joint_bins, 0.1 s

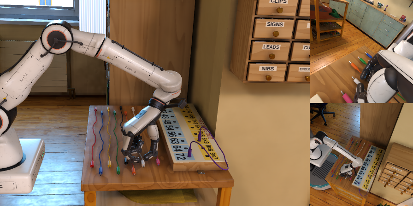R joints -1 32 86 -59 116 130, 564 -108 788, 7 -19 -98, -94 -35 0, 3, tips 24 49 155, 25 85 157, 9 62 105, -14 57 94, -30 55 84. Torso joints 332. Base. Camera 454 -1250 1438, 12 93 -35, 99 -11 5

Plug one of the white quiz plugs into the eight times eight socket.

128 129 129 129 126 130 6 128 128 128 128 128 128 128 128 128 128 128 128 128 128 128 128 128 128 128
